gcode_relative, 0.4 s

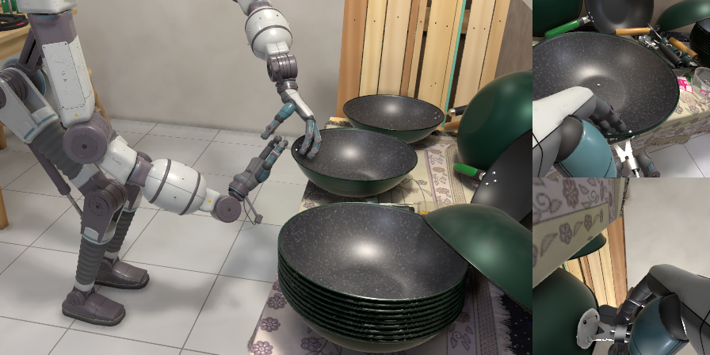R 612 71 638, 57 7 82, -7 100 -4, 17, tips 21 36 153, 30 76 154, 6 70 154. L 632 81 644, -26 -60 -75, -96 10 24, 116, tips 20 14 152, 34 -111 156, 6 -134 154. Base. Camera 923 -1478 1347, -20 87 -46, 97 23 2

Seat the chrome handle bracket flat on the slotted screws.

T1 G91 G1 X-0.1 Y-2.1 Z0.1 A0.0 B0.0 C0.0 S2.1
T2 G91 G1 X0.0 Y0.0 Z0.0 A0.0 B0.0 C0.0 S119.0
T2 M100 (index) -7.2 -12.4 -3.9
